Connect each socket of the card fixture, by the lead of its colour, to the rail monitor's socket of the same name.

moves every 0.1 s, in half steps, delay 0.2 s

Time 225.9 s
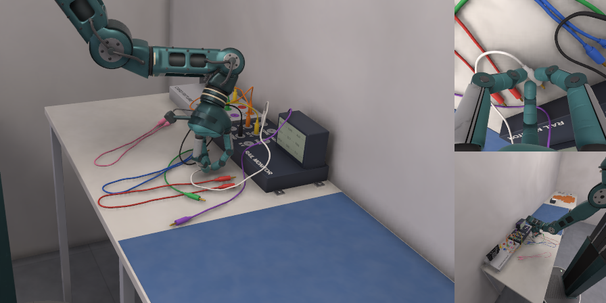C527 R500665556505600502558496581010t500486651i513508651m490506649e442596558

R515512507t500502499i494497497m503499499
R505508503t500501500i498499499m501500500
R502502501500500500500t500499500i501500500m499500500
Rt500499500i501501500m498501500
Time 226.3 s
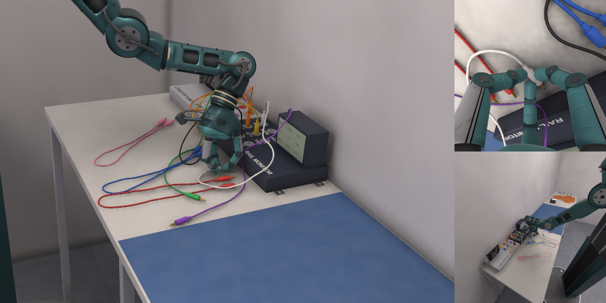C527 R505667559505600502561495579010t500486651i514508651m491505650e451589560

Rt500498500i502501500m498501500
Rt500497500i502501500m497502500
Rt500496500i503502500m496502500
Rt500496500
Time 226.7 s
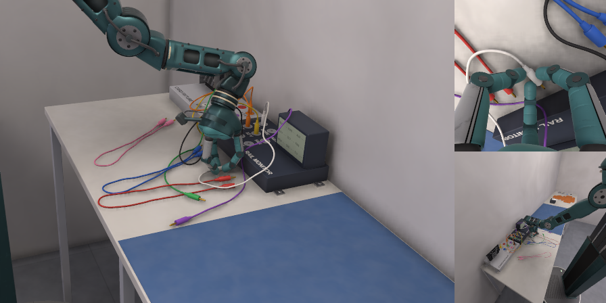C527 R505667559505600502561496579014t500484651i516509651m489506649e451589560

Rt500496500
hold
hold
R500492500
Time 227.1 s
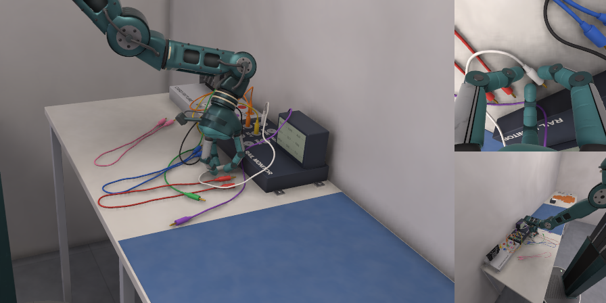C527 R505667559505600502561496579022t500480650i518510651m486508649e451589560

R500482500
R500468500500498500500t500500501m498501501
R500458500502494497500t500498502i500500501m497502503
R497462501506498483500t500501502i499499501m498501503
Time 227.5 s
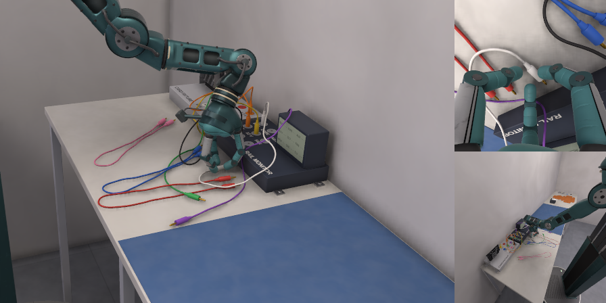C527 R505664559505600502561496579023t500479651i518510651m485509650e450590560

R494472498510504466500t500501500i498499499m501500500
R491480499512506463500t500502500i499499500m500500501
R494486498509504475500t500502499i497498499m503498499
Rt500505498i494496498m507496497
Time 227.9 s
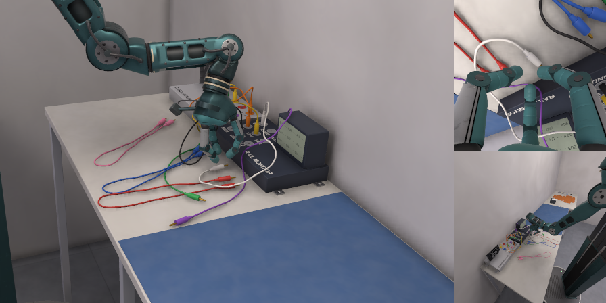C527 R504657559524597508559479578022t500480652i517510651m484509652e436599556

Rt500501500i499500500m501499499
Rt500499501i502501501m497502501
hold
hold
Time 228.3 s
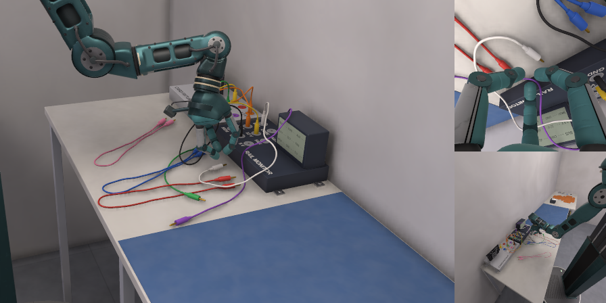C527 R505656559528595509558475577018t500482652i515508651m486508651e433600556

Ri501501501
hold
R500480500511510486500
R497450498530524465500
